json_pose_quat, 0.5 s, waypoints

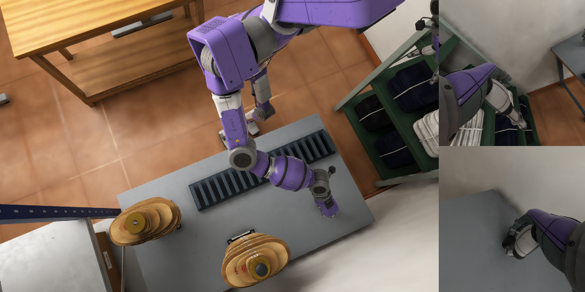R 590 -58 31, 0 0 -100, 100 7 0, 23, tips 15 29 123, 24 67 125, 6 67 125, -10 40 64. L 366 428 323, 0 0 -100, -100 0 0, 96, tips 15 12 123, 21 -106 124, 4 -106 125, -13 -107 122. Base. Camera 383 -423 1187, -20 13 -97, 55 83 0
{"right": {"position": [0.590, -0.058, 0.031], "rotation": [0.001, 0.682, 0.732, 0.000], "gripper": 0.023, "thumb": [0.015, 0.029, 0.123], "index": [0.024, 0.067, 0.125], "middle": [0.006, 0.067, 0.125], "ring": [-0.010, 0.040, 0.064]}, "left": {"position": [0.366, 0.428, 0.323], "rotation": [0.000, 0.707, -0.707, 0.000], "gripper": 0.096, "thumb": [0.015, 0.012, 0.123], "index": [0.021, -0.106, 0.124], "middle": [0.004, -0.106, 0.125], "ring": [-0.013, -0.107, 0.122]}, "base": [0.000, 0.000, 0.000]}

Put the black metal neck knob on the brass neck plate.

{"right": {"position": [0.574, -0.082, 0.119], "rotation": [0.002, 0.682, 0.731, 0.001], "gripper": 0.008, "thumb": [0.019, 0.060, 0.111], "index": [0.022, 0.050, 0.119], "middle": [0.005, 0.050, 0.117], "ring": [-0.010, 0.040, 0.059]}, "base": [-0.001, 0.000, 0.000]}
